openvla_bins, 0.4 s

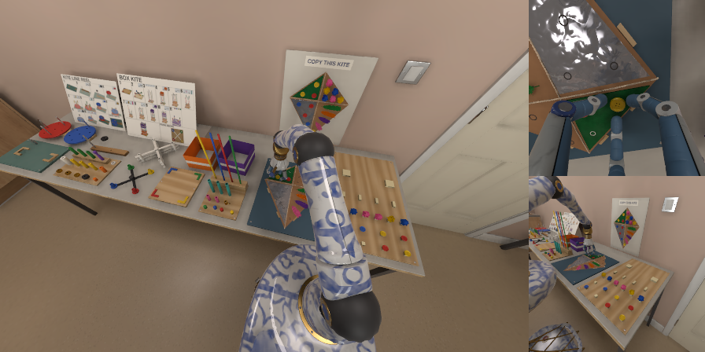R 73 -2 937, 0 60 80, -56 -67 49, 33, tips 0 -25 147, 21 12 146, -22 12 147. Base. Camera 1520, 0 -60 -80

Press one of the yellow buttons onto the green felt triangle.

141 123 124 128 128 128 59 128 128 128 128 128 128 129 128 127 128 128 128
